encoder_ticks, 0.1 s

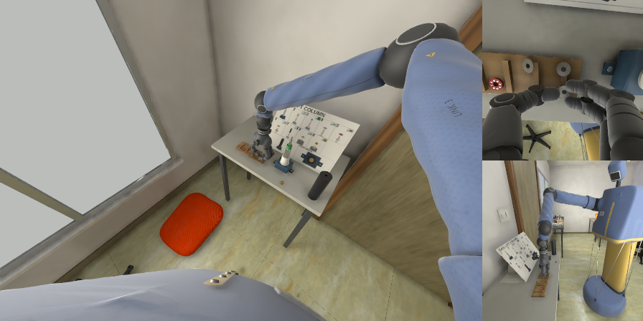R joints 103 2 -126 85 -56 15 -74, 790 112 27, 0 -1 -100, -38 -92 1, 8, tips 0 -16 158, 15 14 160, -15 14 160. Torso joints 663. Base. Camera 134 22 717, 64 20 -74, 30 -95 0
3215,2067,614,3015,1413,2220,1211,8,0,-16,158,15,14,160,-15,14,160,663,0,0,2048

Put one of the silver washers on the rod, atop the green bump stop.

3233,2074,625,3030,1402,2230,1214,4,0,-13,157,15,12,158,-15,12,159,663,0,0,2048
